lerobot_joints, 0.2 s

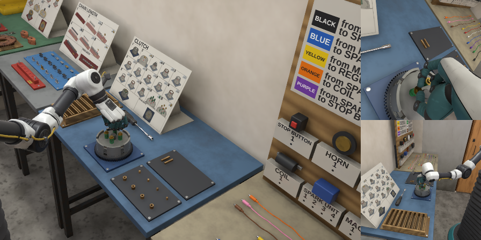R joints 44 -1 56 -34 -101 90, 567 -315 953, 1 7 -100, -9 -99 -8, 0, tips 17 36 106, 23 55 107, 7 45 62, -10 42 56, -22 42 51. Torso joints 432. Base. Camera -544 -845 1852, 80 20 -57, 28 -96 7
{"j1.pos": 43.5, "j2.pos": -1.2, "j3.pos": 55.9, "j4.pos": -34.1, "j5.pos": -100.7, "j6.pos": 90.3, "grip.pos": 0, "thumb_x.pos": 16.9, "thumb_y.pos": 36.0, "thumb_z.pos": 106.2, "index_x.pos": 23.4, "index_y.pos": 55.4, "index_z.pos": 107.1, "middle_x.pos": 6.8, "middle_y.pos": 44.8, "middle_z.pos": 62.5, "ring_x.pos": -10.0, "ring_y.pos": 42.3, "ring_z.pos": 56.1, "little_x.pos": -21.9, "little_y.pos": 41.9, "little_z.pos": 51.1, "t1.pos": 431.7, "forward.pos": 0.0, "left.pos": 0.0, "turn_left.pos": 0.0}

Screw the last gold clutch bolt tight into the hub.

{"j1.pos": 41.6, "j2.pos": -1.1, "j3.pos": 59.2, "j4.pos": -34.0, "j5.pos": -98.7, "j6.pos": 84.3, "grip.pos": 0, "thumb_x.pos": 16.9, "thumb_y.pos": 36.9, "thumb_z.pos": 106.2, "index_x.pos": 22.4, "index_y.pos": 54.4, "index_z.pos": 107.1, "middle_x.pos": 6.8, "middle_y.pos": 44.9, "middle_z.pos": 63.3, "ring_x.pos": -10.5, "ring_y.pos": 41.8, "ring_z.pos": 56.6, "little_x.pos": -21.5, "little_y.pos": 42.0, "little_z.pos": 51.2, "t1.pos": 431.6, "forward.pos": 0.0, "left.pos": 0.0, "turn_left.pos": 0.0}
